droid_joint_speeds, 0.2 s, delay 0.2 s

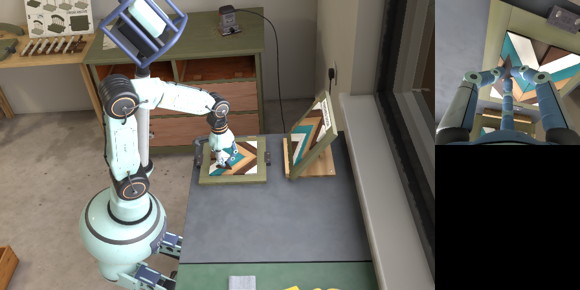R joints -43 -10 125 -13 55 -42, 265 202 70, 0 -2 -100, -3 100 -2, 13, tips 0 -13 147, 12 8 146, -13 9 147. Torso joints 22. Base. Camera 767 -947 1226, -31 69 -65, 94 32 -11

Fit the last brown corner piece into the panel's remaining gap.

[-0.41, 0.02, 0.11, -0.09, -0.03, -1.20, 1.00, 0.000, 0.000, 0.000, 0.000, 0.000, 0.000, 0.000, 0.000, 0.000, 0.000, 0.000, 0.000, 0.00]
